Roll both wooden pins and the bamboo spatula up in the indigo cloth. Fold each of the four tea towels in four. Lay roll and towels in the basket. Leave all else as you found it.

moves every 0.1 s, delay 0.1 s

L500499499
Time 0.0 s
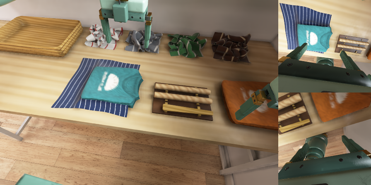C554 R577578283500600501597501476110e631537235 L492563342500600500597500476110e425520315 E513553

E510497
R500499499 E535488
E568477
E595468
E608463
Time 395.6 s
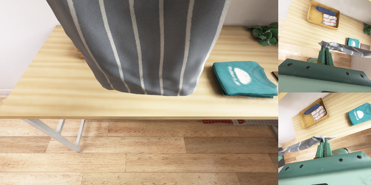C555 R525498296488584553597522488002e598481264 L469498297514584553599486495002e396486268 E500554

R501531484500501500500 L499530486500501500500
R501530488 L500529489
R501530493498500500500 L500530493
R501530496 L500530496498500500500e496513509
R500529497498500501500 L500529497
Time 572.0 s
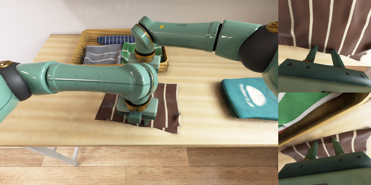C555 R505613341499600495598500479047e563542302 L499612296500600500598500479046e426561300 E500554

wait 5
L500500499
R500500500
L500501499
hold
R500500499 L500501500
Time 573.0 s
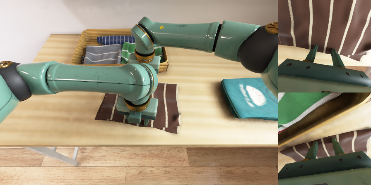C555 R505613341499600494598500479046e563542302 L499613296500600500598500479046e426561300 E500554

L500501501
L500501502
L501501504
R500500500 L501501505
R500501500 L501501505
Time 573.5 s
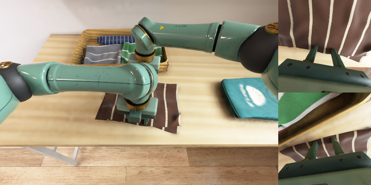C555 R505613341499600495598500479046e563542302 L499613298500600500598500479046e427561300 E500554

L501501505
L501501504
hold
hold
hold
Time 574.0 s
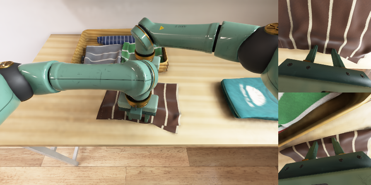C555 R505613341499600495598500479046e563542302 L500613300500600500598500479046e427561300 E500554

L500500499
L499500497
L499501495
L499501494
L499500493
L499500493
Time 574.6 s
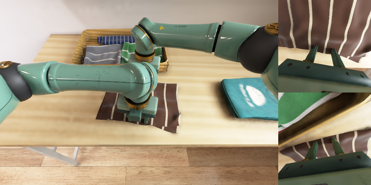C555 R505613341499600495598500479046e563542302 L499613298500600500598500479046e426561300 E500554

L499501495
hold
hold
hold
L500496498503499499500
L500492496505499499514
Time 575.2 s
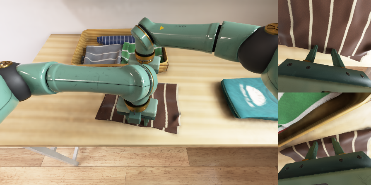C555 R505613341499600495598500479046e563542302 L499613296500600501598500480046e426561300 E500554

L499494497504499499500
L500497499502499499514
L500499499501500500500
L500500499
L500503499
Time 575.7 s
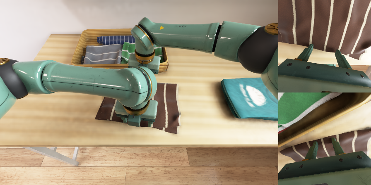C555 R505613341499600495598500479046e563542302 L499611295501600506598500481074e426559300 E500554

L500505499
L500503500
hold
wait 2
R500501499 L500501500
R500502499 L500503500
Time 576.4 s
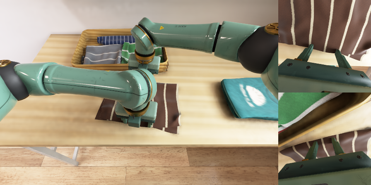C555 R505613341499600495598500479046e563542302 L499612295501600506598500481074e426560300 E500554

R500503499 L500504499
L500504500
L500504500
R500504499500500500493 L500504500500500500493
hold
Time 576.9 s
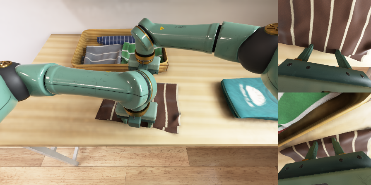C555 R505614341499600495598500479046e563542302 L499613296501600507598500481074e426561300 E500554

L500503500
hold
R500503499499500500492 L500503500500500499492
hold
R500503500499500500493 L500504499500500500493
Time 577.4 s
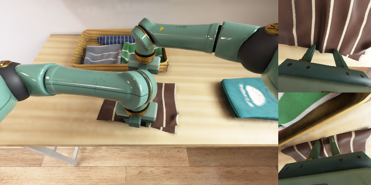C555 R505613341499600495598500479032e563542302 L499613296501600507598500481059e426561300 E500554

hold
R500504499500500500492 L500503499499500500493
hold
R500503500 L500504500
hold
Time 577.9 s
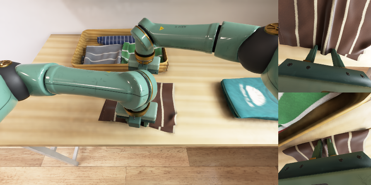C555 R505613341499600495598500479017e563542302 L499613296501600507598500481046e426561300 E500554

hold
hold
L500503500500500499490
L500503500500500499490
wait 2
L500503499500500500493
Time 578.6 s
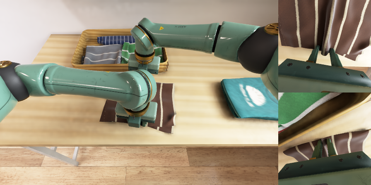C555 R505613341499600495598500479017e563542302 L499613296501600507598500481036e426561300 E500554

hold
R500502499500500500497 L500503500500500500490
L500503500500500500490
R500503500500500500497 L500503500500500500490
L500503500500500500490
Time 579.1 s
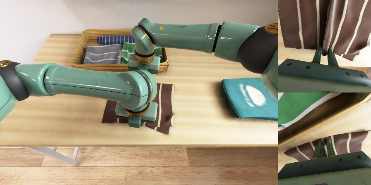C555 R505613341499600495598500479012e563542302 L499613295501600507598500481020e426560300 E500554

L500503500500500500496
hold
R500502500499500500494 L500503500499500500493
R500502500499500500494 L500503500499500499493
R501503499500500500500 L500503499500500499494
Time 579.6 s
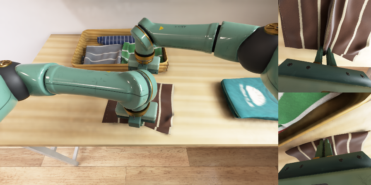C555 R504613341499600495598500479004e563542302 L499613296501600506598500481013e426560300 E500554

L499503499500500500494
L500503500500500500494
hold
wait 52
R501495499499499500500 L499495499500499500500
R502487499498497500500 L499487499500498500500
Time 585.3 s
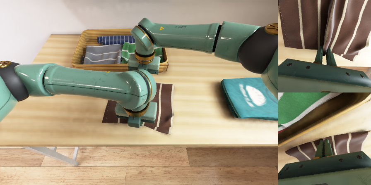C555 R505613341499600495598500479004e563542302 L499613296502600507598500481012e426561300 E500554

R502480499499496500500 L499483500500497501495
R502478499499497500500 L498482499500498501495
R503479499501502500500 L497481499501502500500
R504478499503506500500 L495481500502506500500
R505478497503508500500 L494480499502508501500
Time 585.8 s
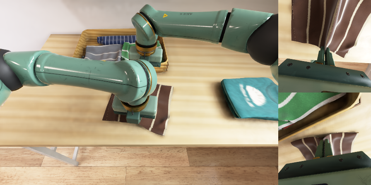C555 R506604340499600494598500482004e565536302 L498604295501600508598500482004e425552302 E500554

R506478496504508500500 L493480499502509501500e495488501
R507479495504508500500 L493482499502509501500e493491500
R507481495503509500500 L492482500502508501500
R507482495503511501500 L492483500503510501500
R508483494503513501500 L491485501503513502500
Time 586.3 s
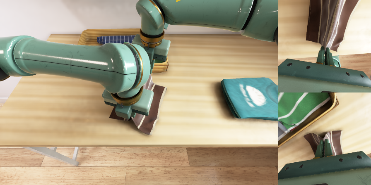C555 R509592338498600502594502467004e572529301 L494594295501599511594502467004e421545302 E500554

R509484493503514502500 L490485502503514502500
R510485492504514502500 L490485503504515502500
R510485492504514502500 L490486505504515502500
R510486492503514502500 L489487505503514502500e490498497
R510487492503515502500 L489487506503514503500e490499497
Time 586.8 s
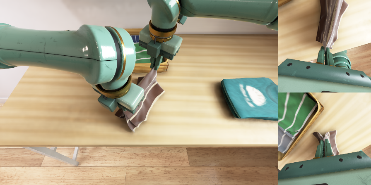C555 R514583335496599509582509444004e582525298 L489586297503598518582508443004e416541301 E500554

R510488491503515501500 L490488506504514503500e491499497
R509489490503514501500 L491489506504514502500
R507490490504514502500 L492491506504514502500
R506491491504515503500 L492492507504514504500
R506493490504515504500 L493493508505515505500
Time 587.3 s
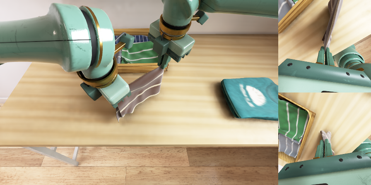C555 R519577330496598517563516424004e589522295 L483579301505597523563515424004e410541299 E500554

R506493489505515505500 L494493509505515505500
R505493489505515505500 L494493510505515505500
R505494489505515504500 L494493511505515505500e496506498
R504494489505516504500 L494494513505515505500e497509498
R504494488504516505500 L495495514505515505500e497509498
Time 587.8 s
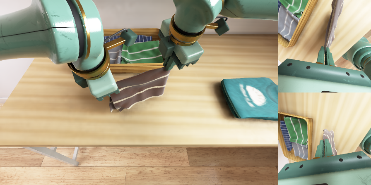C555 R522573324494596528536528411004e596522292 L480575306504595531536528411004e408542298 E500554

R504495487504515505500 L495495514505515505500e497510497
R503496487505515504500e503504499 L495496514505515506500e498512497
R502497488505514504500e501504500 L496497513505514505500e499512498
R502499493503509502500 L498499508503509503500
L499499503
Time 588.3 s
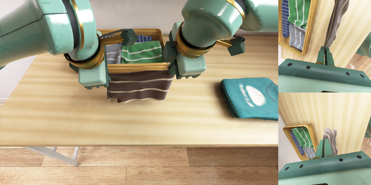C555 R523571318495592538506538408004e598524291 L478573314506592538506538408004e406548297 E500554

hold
hold
hold
hold
R501500499500500500500
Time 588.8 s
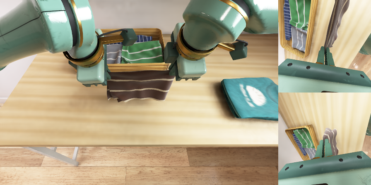C555 R523571317495592539504539408004e598523291 L478573315506592539503539408004e406548297 E500554

hold
R501499500 B501501500
B503506500
B507512500
B511517500
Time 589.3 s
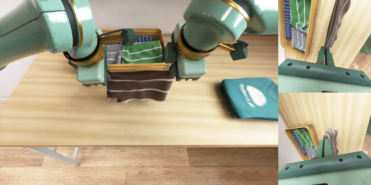C555 R523571317495592539503539408004e598524291 L478573315506592539503539408004e406548297 E500554

B514523501
B516528501
B519531501
B520533501
B521535500
